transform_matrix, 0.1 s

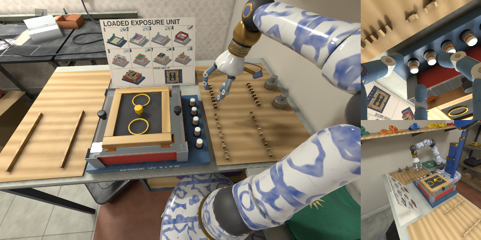R 431 -22 156, -2 24 -97, -50 84 22, 51, tips 0 -34 146, 29 17 147, -29 17 146. Base. Head -5 53. Camera 14 145 549, 60 -5 -80, -9 -100 0
matrix: -0.867 -0.497 -0.025 0.431 -0.488 0.839 0.241 -0.022 -0.099 0.221 -0.970 0.156; gripper: 0.051; thumb: 0.000 -0.034 0.146; index: 0.029 0.017 0.147; middle: -0.029 0.017 0.146
base: 0.000 0.000 0.000
head: -0.086 0.926

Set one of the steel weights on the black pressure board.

matrix: -0.904 -0.427 -0.018 0.444 -0.421 0.882 0.210 -0.074 -0.074 0.197 -0.978 0.149; thumb: 0.000 -0.033 0.147
head: -0.088 0.926
